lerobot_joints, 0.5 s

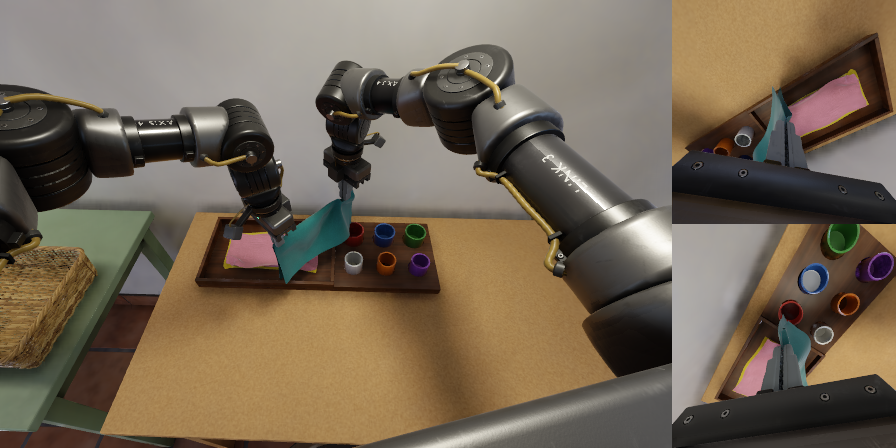R joints 94 4 -121 49 -66 21 18, 669 -156 996, 4 0 -100, -85 -52 -3, 2. L joints 93 2 -109 79 -69 4 110, 556 25 999, 6 -5 -100, 85 53 3, 2. Torso joints 854. Base. Head -12 50. Camera 126 -17 1545, 63 -13 -77, -21 -98 0
{"right_j1.pos": 93.5, "right_j2.pos": 4.0, "right_j3.pos": -121.2, "right_j4.pos": 49.5, "right_j5.pos": -66.1, "right_j6.pos": 20.9, "right_j7.pos": 18.0, "right_grip.pos": 2, "left_j1.pos": 93.4, "left_j2.pos": 2.1, "left_j3.pos": -109.1, "left_j4.pos": 79.4, "left_j5.pos": -68.5, "left_j6.pos": 4.0, "left_j7.pos": 109.9, "left_grip.pos": 2, "t1.pos": 853.6, "forward.pos": 0.0, "left.pos": 0.0, "turn_left.pos": 0.0, "pan.pos": -12.0, "tilt.pos": 50.0}

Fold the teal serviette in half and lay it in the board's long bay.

{"right_j1.pos": 92.3, "right_j2.pos": 4.6, "right_j3.pos": -112.7, "right_j4.pos": 61.1, "right_j5.pos": -66.2, "right_j6.pos": -0.1, "right_j7.pos": 45.4, "right_grip.pos": 2, "left_j1.pos": 95.0, "left_j2.pos": 9.0, "left_j3.pos": -114.5, "left_j4.pos": 79.1, "left_j5.pos": -58.7, "left_j6.pos": -2.6, "left_j7.pos": 84.7, "left_grip.pos": 0, "t1.pos": 853.6, "forward.pos": 0.0, "left.pos": 0.0, "turn_left.pos": 0.0, "pan.pos": -12.0, "tilt.pos": 50.0}
